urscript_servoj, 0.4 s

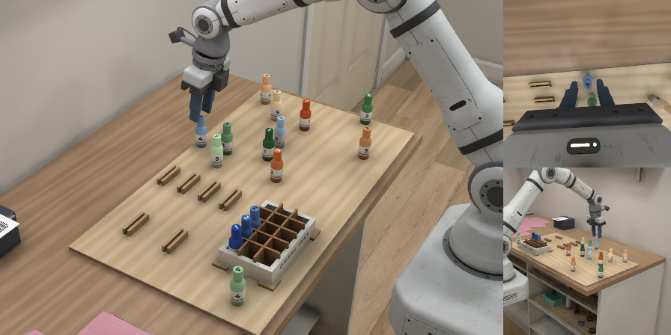R joints -2 36 84 0 50 -1, 699 23 98, 15 1 -99, 4 -100 0, 36. Torso joints 405. Camera -103 1093 894, 43 -69 -58, -84 -55 3
servoj([-0.0349, 0.6352, 1.4721, 0.0038, 0.8791, -0.0115])
rq_move(172)
set_torso([0.405])

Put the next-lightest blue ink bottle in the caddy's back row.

servoj([-0.0333, 0.6594, 1.4918, 0.0044, 0.8345, -0.0133])
